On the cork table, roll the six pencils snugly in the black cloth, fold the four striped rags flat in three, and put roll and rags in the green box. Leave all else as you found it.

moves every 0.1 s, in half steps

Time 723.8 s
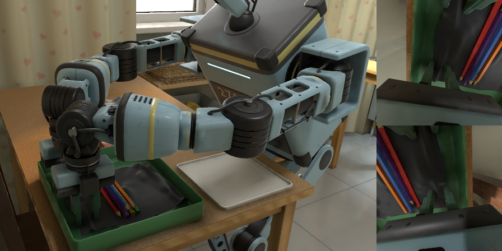C524 R439629432499600499414499448025e456570507 L454628405499600499586501552026e531574411

R498508499
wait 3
R500506500
hold
R498508499
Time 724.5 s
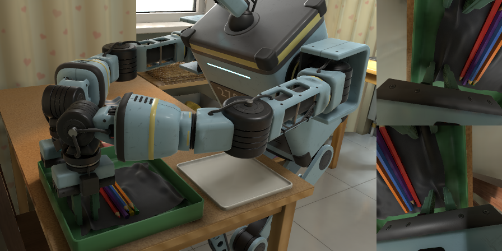C524 R439629432499600499414499448022e456570507 L454628405499600499586501552022e531574411

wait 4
R500506500
hold
hold
R498508499
hold
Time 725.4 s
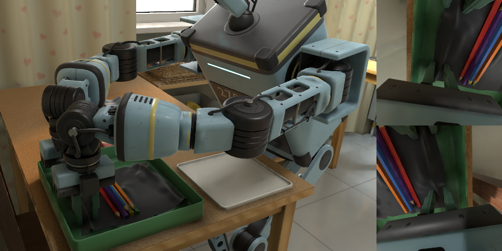C524 R439629432499600499414499448022e456570507 L454628405499600499586501552022e531574411

hold
hold
R500506500
hold
hold
R500508500
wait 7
R498506499
hold
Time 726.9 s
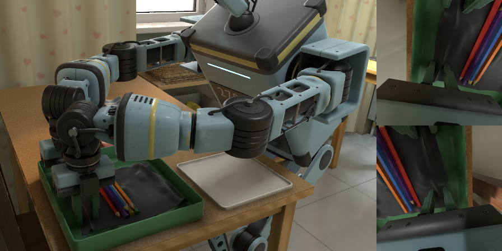C524 R439629432499600499414499448021e456570507 L454628405499600499586501552022e531574411

R500508500
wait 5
R500506500
hold
R498508499
hold
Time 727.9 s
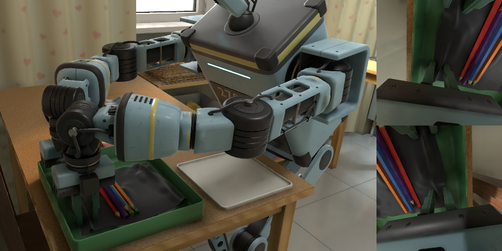C524 R439629432499600499414499448021e456570507 L454628405499600499586501552022e531574411

hold
R500506500
hold
hold
R500508500
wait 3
R500508500501500498496 L500508500501500498496
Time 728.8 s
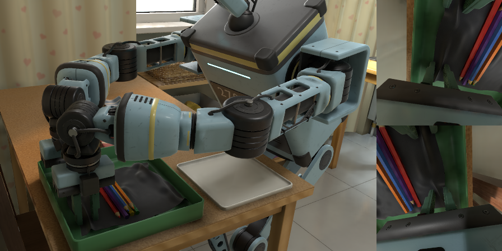C524 R439629432499600499414499448021e456570507 L454628405499600499586501552022e531574411

hold
R498506499
R498508499500500500500
hold
R500506500
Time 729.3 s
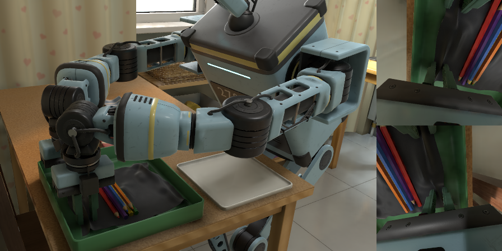C524 R439629432499600499414499448017e456570507 L454628405499600499586501552018e531574411

hold
R500508500 L502508501
hold
hold
hold
hold
R500506500
hold
hold
R500508500
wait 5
R500506500
hold
hold
R498508499
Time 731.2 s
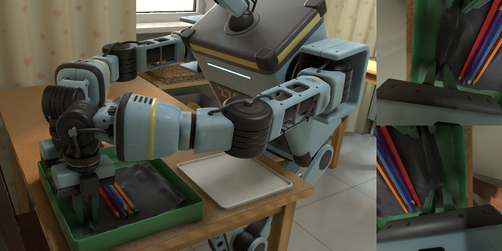C524 R439629432499600499415499448017e456570507 L454628405499600500586501552018e531574411

hold
hold
hold
R500506500
hold
R500508500
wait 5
R500506500
hold
R498508499
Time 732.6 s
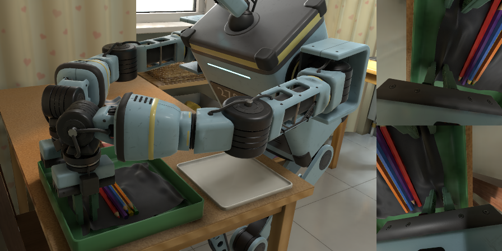C524 R439629432499600499415499448017e456570507 L454628405499600500586501552018e531574411

hold
hold
R500506500
hold
R500508500
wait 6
